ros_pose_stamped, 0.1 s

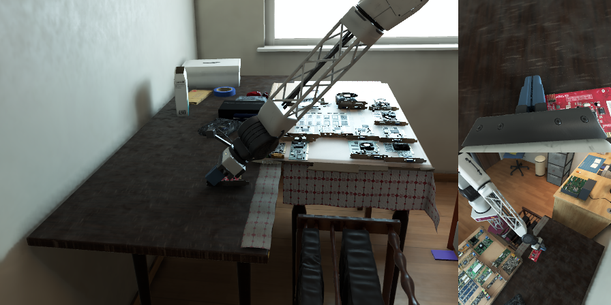R 683 614 26, 45 58 -68, 79 -61 0, 1. Camera -292 1214 595, 76 -52 -39, -58 -82 -4
pose: {position: {x: 0.6833, y: 0.6144, z: 0.0259}, orientation: {x: -0.824, y: -0.403, z: -0.357, w: 0.176}}
gripper: {position: 0.0006}

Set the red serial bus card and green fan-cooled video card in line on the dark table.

pose: {position: {x: 0.6831, y: 0.6144, z: 0.0259}, orientation: {x: -0.824, y: -0.404, z: -0.357, w: 0.176}}
gripper: {position: 0.0000}
